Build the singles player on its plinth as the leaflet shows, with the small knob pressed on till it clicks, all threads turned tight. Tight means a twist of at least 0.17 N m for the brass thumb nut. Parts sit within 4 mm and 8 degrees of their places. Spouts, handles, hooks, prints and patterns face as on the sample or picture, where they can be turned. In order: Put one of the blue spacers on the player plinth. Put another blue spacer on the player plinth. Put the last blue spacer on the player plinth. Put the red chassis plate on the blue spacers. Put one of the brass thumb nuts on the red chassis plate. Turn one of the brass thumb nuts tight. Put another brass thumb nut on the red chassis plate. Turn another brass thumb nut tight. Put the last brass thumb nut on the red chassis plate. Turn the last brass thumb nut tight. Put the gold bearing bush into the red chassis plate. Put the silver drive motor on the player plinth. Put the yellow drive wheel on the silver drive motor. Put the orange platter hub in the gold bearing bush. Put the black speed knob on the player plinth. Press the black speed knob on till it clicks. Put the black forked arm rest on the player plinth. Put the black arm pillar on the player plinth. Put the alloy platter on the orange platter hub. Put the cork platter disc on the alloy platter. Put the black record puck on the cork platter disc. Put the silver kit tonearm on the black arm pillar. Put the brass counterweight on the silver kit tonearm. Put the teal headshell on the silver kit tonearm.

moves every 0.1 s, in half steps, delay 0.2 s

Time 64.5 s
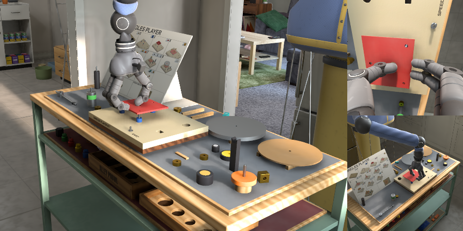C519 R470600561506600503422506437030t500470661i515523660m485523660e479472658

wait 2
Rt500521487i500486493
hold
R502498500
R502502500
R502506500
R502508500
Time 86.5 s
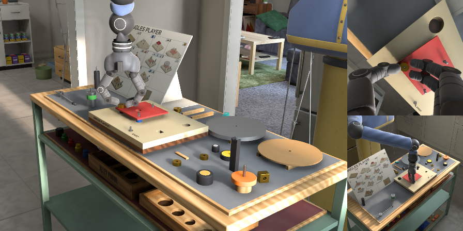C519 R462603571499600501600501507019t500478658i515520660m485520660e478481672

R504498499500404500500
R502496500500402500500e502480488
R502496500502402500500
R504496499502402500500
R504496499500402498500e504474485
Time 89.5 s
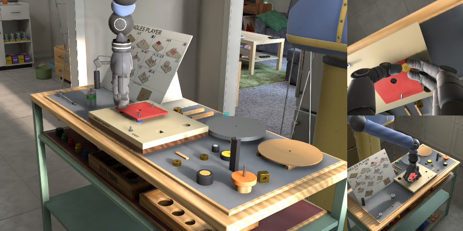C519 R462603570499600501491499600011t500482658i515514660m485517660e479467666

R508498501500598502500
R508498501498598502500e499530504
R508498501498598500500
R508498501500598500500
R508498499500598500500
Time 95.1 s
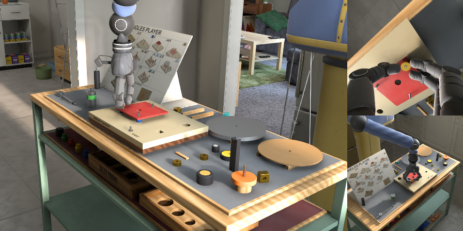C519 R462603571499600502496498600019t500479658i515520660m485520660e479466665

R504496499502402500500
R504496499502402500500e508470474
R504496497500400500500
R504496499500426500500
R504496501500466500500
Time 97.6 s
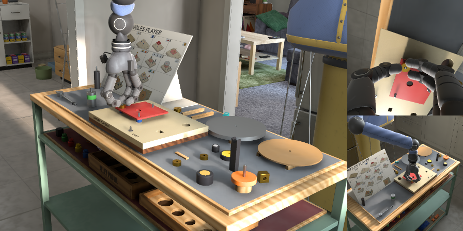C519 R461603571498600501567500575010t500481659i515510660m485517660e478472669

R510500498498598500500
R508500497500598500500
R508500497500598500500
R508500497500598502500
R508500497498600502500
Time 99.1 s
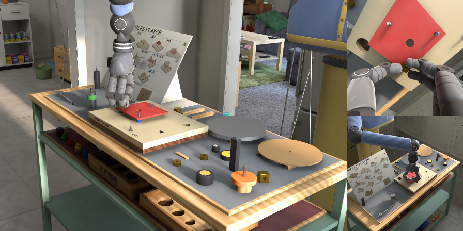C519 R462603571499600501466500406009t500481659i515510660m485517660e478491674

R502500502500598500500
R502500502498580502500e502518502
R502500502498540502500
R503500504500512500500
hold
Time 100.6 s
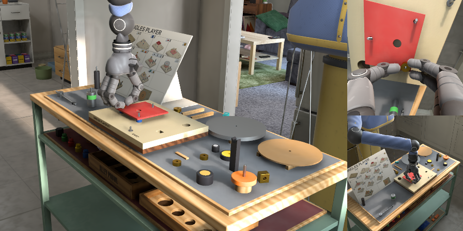C519 R462603571499600501438500422019t500477659i515515660m485521660e478492674

R504494499500402500500i500505500
R502496500502404500500i500503500m500499500
R502496500502402500500t500501500e498484488
R502496500502402498500
R504496499502402498500e498480490
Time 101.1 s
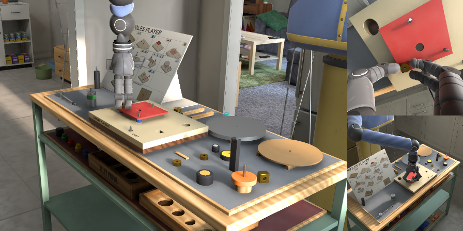C519 R462603571499600501526502403020t500477659i515520660m485521660e478486673

R502494500500402500500
R502496500500402500500
R504496499502402500500e500478488
R504498499502402500500
R504498497502402500500
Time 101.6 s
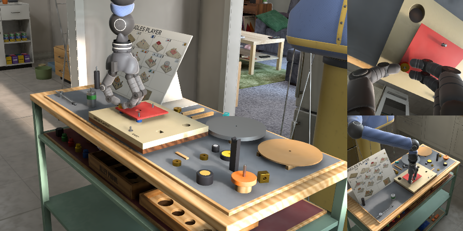C519 R462603571499600501593501464020t500478659i515520660m485520660e478480671

R504500501502402500500e502480486
R504496499500402500500t500501500
R504496499500402500500
R502496500500402500500e503476483
R502496500502404500500
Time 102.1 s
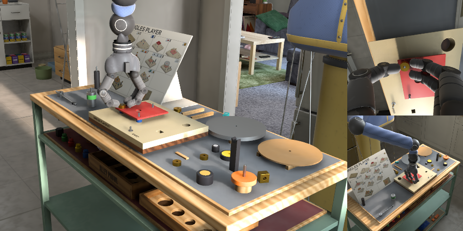C519 R462603571499600501585501553019t500478659i515520660m485520660e478473668

R504496499502402500500
R504496499502400498500
R502496500502404498500e505472481
R502496500500402500500
R504496499500402500500
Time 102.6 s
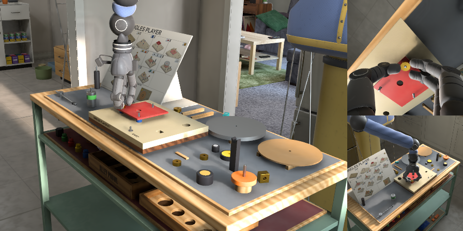C519 R462603571499600502508499600019t500479659i515520660m485520660e479465665

R504496499502402500500
R504496499502404500500e508470474
R502496500500432500500
R504496499500470500500
hold
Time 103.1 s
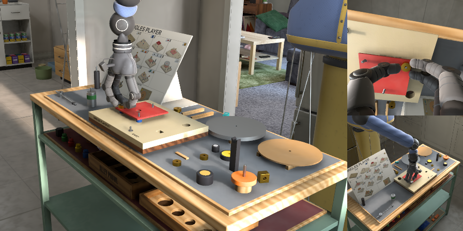C519 R462603571499600501427498568019t500479659i515520660m485520660e481456660

hold
R502498500500504500500t500502500i500498500m500498500e496518503
R502498500500506500500t500505500i500495500m500495500e495522507
R502498502500512500500i500495500m500495500e495522507
R504496499500524500500t500499500i500494500m500495500
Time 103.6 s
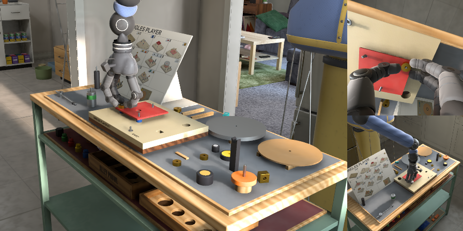C519 R462603571499600501423498564017t500480659i515519660m485519660e481456660

R504496499500554500500i500494499m500499499
R504498499498584500500i500494499m500500499
R504498501498596502500i500493499
R506498501500598502500i500494499e495534507
R508498499500598500500t500503499i500498498m500499499
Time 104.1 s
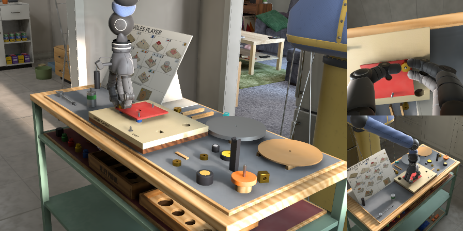C519 R462603571499600501463499593013t500480659i515513661m485517660e480461663

R508498499498598500500t500505498i500497498m500497499
R508498499498600500500e496534511
R508498499498600502500i500497498e497530507
R508498499500600502500m500497499e497530507
R508498497500600500500t500505498i500496498e497532507
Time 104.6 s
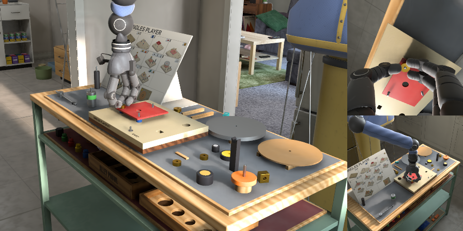C519 R462603571499600501551500586011t500480659i515512661m485516660e479469667

R508498497498600500500m500496498e497534509
R508498497498600502500e497532509
R506498497500598500500t500507497i500495497e497532505
R506498497500600500500
R506498497498600500500
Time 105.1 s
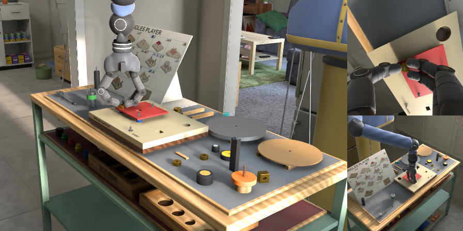C519 R462603571499600501600501509011t500480659i515511661m485516660e478476670

R506498497498598502500t500508496i500494497m500495498e498526502
R504498497500598502500
R504498497498600500500t500509495i500494496m500494497
R504498497498600500500e501526504
R504498499498600500500
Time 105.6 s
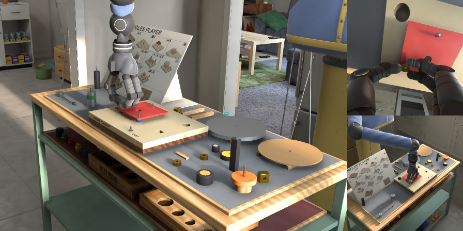C519 R462603571499600502567502426011t500480659i515511661m485516660e478483672

R504498499498598502500t500510494i500493496m500492496
R502498500500598502500e502524502
R502498498500598500500t500511494i500493496m500490495
R502498500498598500500
R502498500498600500500t500512494i500493496m500489494e500518502
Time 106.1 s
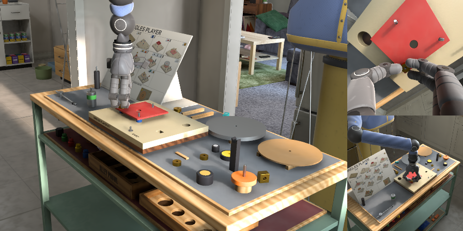C519 R462603571499600501480501402009t500482658i515510660m485516660e478489673

R500498500498600500500
R500498502498598502500i500492496m500487493
R500498502500570502500
R498498502500530500500
R501498504t500513493i500497498m500484492
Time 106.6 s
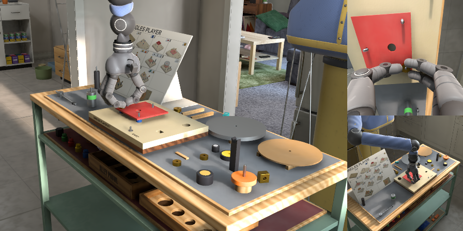C519 R463603570498600501411499454008t500482658i515507659m485518661e478494674

R501498504
Rt500511494m500485493
Rt500505497i500499499m500493497e500492498
Rt500499500i500501500m500501500
Rt500498500i500502500m500502500e500492498
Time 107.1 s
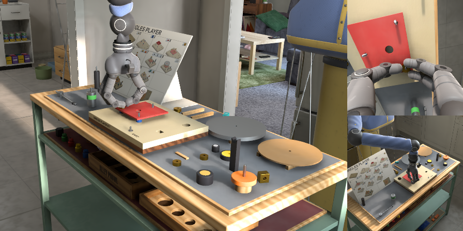C519 R463603570499600501408499460007t500482659i515506659m485518661e478495674

Rt500497500i500504500m500504500
Rt500495500i500505500m500505500
Rt500494500i500517501m500506500
Rt500497500i500520502m500502499
Ri500521502m500500499
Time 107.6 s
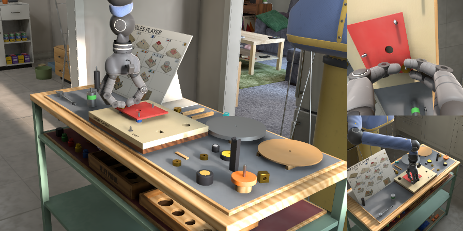C519 R463603570499600501408499461014t500478658i515507658m485522661e478493674

Ri500507501m500498499
Ri500499501
hold
R504494499i500497500e499490494
R504480497e499470494
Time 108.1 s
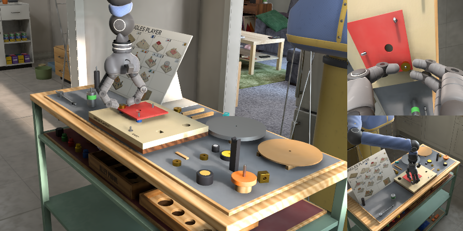C519 R462603571499600501408499461026t500476658i515525660m485523660e478493674

R505458495500498500500e496448490
R517452477500486500500e498434472
R530462457500472500500e503430451
R538474442500464500500e506432436
R540496443502464500500e508466434
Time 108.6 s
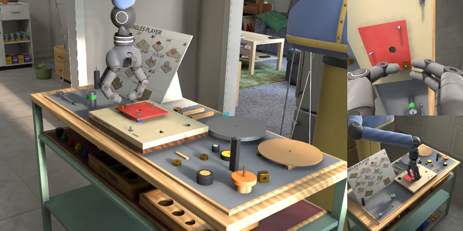C519 R464596567499600501411499454025t500476658i515523660m485523660e478482671

R538500442500464500500
R536504444500462498500
R538508446500462498500
R538506444500464500500
R540506441500464500500e513498439
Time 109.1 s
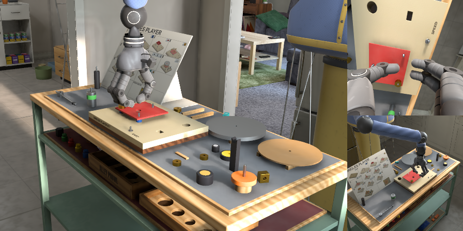C519 R474596552499600501433500426025t500476658i515523660m485523660e480473655

R541506441500462500500
R540506443500462500500
R538506444498464500500
R538506442498464500500
R538506444500464500500e522498436
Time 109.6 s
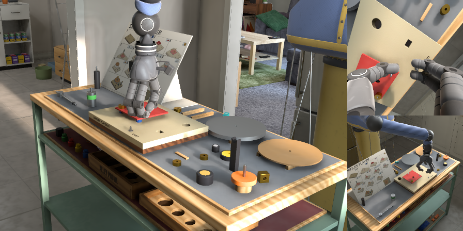C519 R484598536499600501463501407025t500476658i515523660m485523660e484472638

R540506443500462500500
R540506443500462500500
R538506442500464500500
R540506441500464500500
R538506444498464500500e529502441
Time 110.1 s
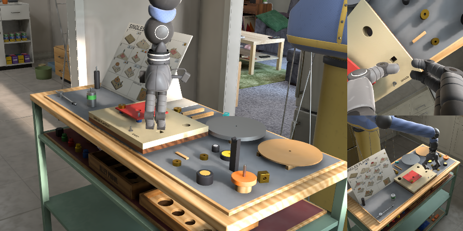C519 R494601520500600501497501400025t500476658i515523660m485523660e490472622

R540508443498462500500e533500438
R538510444500464500500e533508440
R538514446500464500500e534524442
R531522455500470500500e529530451
R523528466500478500500
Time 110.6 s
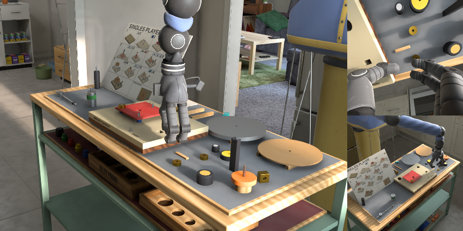C519 R503604506500600501528501404025t500476658i515523660m485523660e498472605

R515528479498486500500
R509526493
R502514500
R502504502
hold
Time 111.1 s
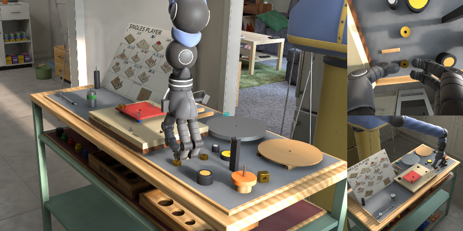C519 R508612498500600501546501411025t500476658i515523660m485523660e503478597

hold
hold
R498510500
R494524501
R498524500
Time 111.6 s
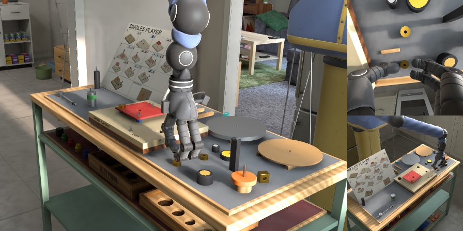C519 R508612498500600500546500411025t500476658i515523660m485523660e503478597

R502516500
R502508502
hold
hold
hold
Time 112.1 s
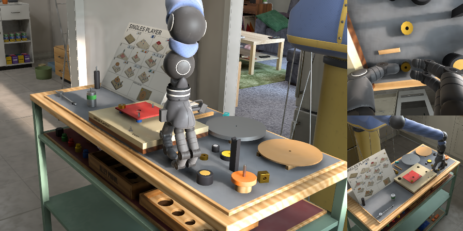C519 R506618499500600501546500411025t500476658i515523660m485523660e503482596

Rt500504500i500495500m500495500
R504498499
Rt500504500i500495500m500495500
Rt500503500i500495500m500495500
Rt500503500i500495500m500495500
Rt500503500i500495500m500495500
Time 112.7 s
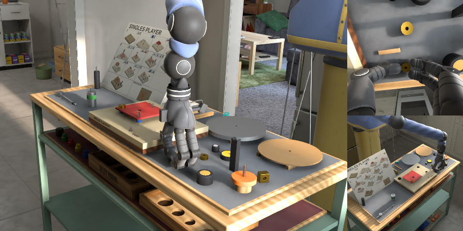C519 R507618499500600501546500411016t500480658i515518660m485518660e503482596

Rt500499500i500495500m500500499
Rt500502498i500498498m500498498
Rt500506496i500496497m500495497
hold
Rt500507497i500495497
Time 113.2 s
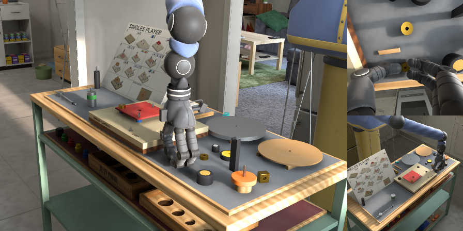C519 R507618499500600500546500411012t500480659i515514661m485515660e503482596

hold
hold
Rm500494498
R502490500
R502474500
R501462504502492500500
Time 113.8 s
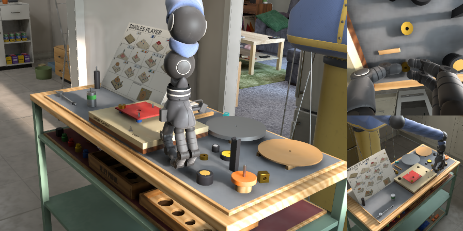C519 R507618499500600500546500411011t500481658i515514660m485515660e503482596

R498456512502476500500e502464500
R495462517500464500500
R493470517500462500500i500494497m500494497
R493482519500462500500t500507496i500493496m500493496
R494484515500462500500t500508496m500492496
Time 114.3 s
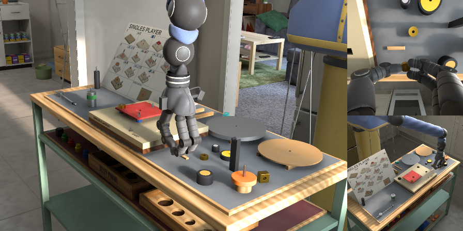C519 R506609501500600501559501419011t500481658i515515660m485515661e502474598

R495486517500462500500t500509496i500492496
R495486517500462500500e501476504
R493488519500462500500
R495488519502462500500
R493488517500462500500
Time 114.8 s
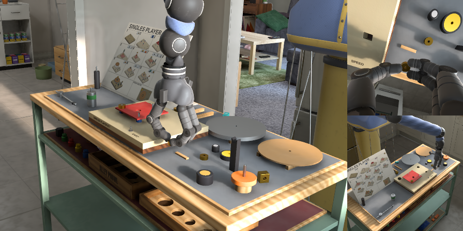C519 R503606505500600501584500446011t500482658i515515661m485515661e501467602

R495492517500462500500
R493492519500462500500
R493492517500462500500e490508514
R495492517500462500500e488510516
R495494519500462500500
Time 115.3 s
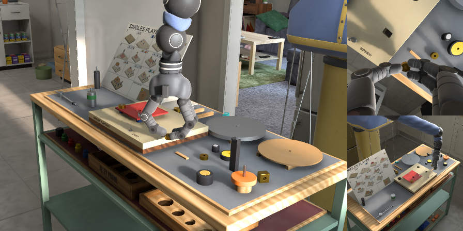C519 R500604511500600501598500479011t500482658i515515661m485515661e500461605

R493492517500464500500e494498511
R495492517500462500500e489510518
R495492517500462500500e490508516
R493492519502462500500
R495490519502462500500
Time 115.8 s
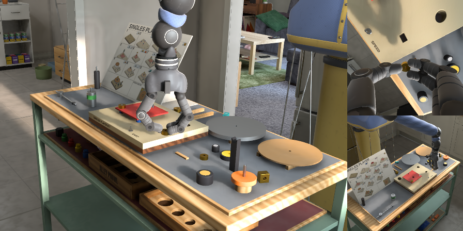C519 R498602515500600500599500515011t500482658i515515661m485515661e497460610

R495492517500462500500e492504513
R493492517500462500500e487514520
R493494519500462500500
R493492519500462500500
R495490517500462500500e492502515
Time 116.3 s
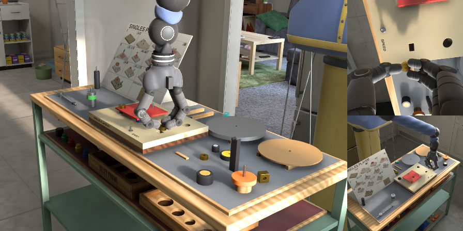C519 R496601520500600501587499550011t500482658i515515661m485515661e494459615

R497490517500464500500e487516520
R495494519500462500500
R493494517500462500500
R495492517500462500500
R495492517500462500500e491510518
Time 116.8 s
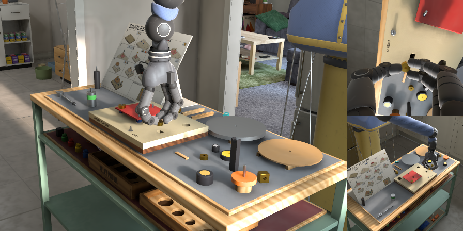C519 R493600526500600501563499577011t500482658i515515661m485515661e492458620

R495490517500462500500e489514520
R493492519500464500500e494502513
R493492517500464502500e497496509
R495492517500462502500t500508496i500491494m500491495e491514518
R495492519500462500500e489516520
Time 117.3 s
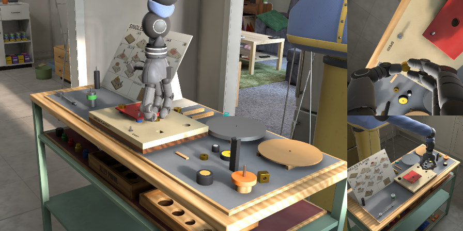C519 R491598530500600501532499595011t500482658i515515661m485515661e490456625

R493492519500462500500
R493492517502462500500
R495492517502462500500e496504511
R495492517500462500500e489516522
R495492519500462500500e491508522
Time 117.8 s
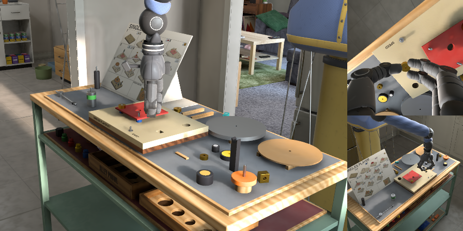C519 R488597535500600501496499600011t500482659i515515661m485515661e489455630

R493490517500462500500
R495492517500462500500
R495492517500462500500e493508517
R495492519500462500500e489520522
R493494519500464500500
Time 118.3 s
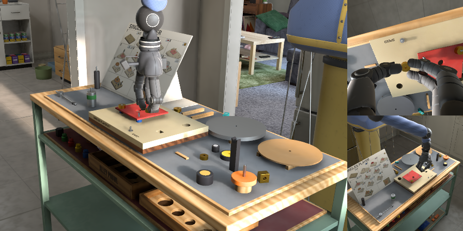C519 R486595540500600501460499592011t500482659i515514660m485515661e487454635

R493494517500464500500
R495492517502462500500
R495492517502462500500e493514517
R495494517500462500500e489522522
R493496519500462500500
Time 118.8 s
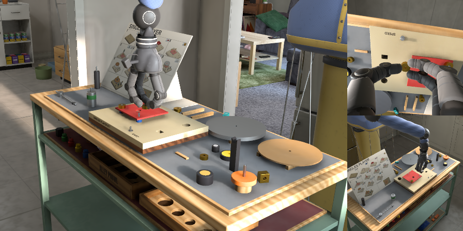C519 R483594545500600501430499572011t500482659i515514660m485515661e486453640

R493494517500462500500
R495496517500464500500
R495498517500462500500
R495500517500466500500
R496502515500470500500
